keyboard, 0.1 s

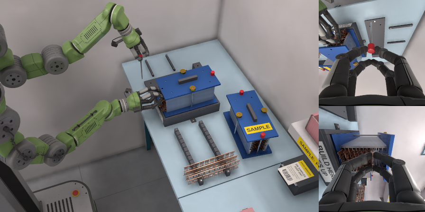R -33 1141 1042, 94 0 33, -1 -100 2, 0, tips 18 -5 145, 18 10 146, -18 9 145, -18 -6 146. L -102 1028 1195, 41 91 7, -17 0 99, 12, tips 19 12 146, 18 -16 146, -18 -6 146, -18 4 146. Base. Camera 1278, -2 76 65, 100 3 0

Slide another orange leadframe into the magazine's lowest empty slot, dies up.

R> z4 thumb 0 -1 1 index 0 2 1 middle 0 2 1 ring 0 -2 1 L> x12
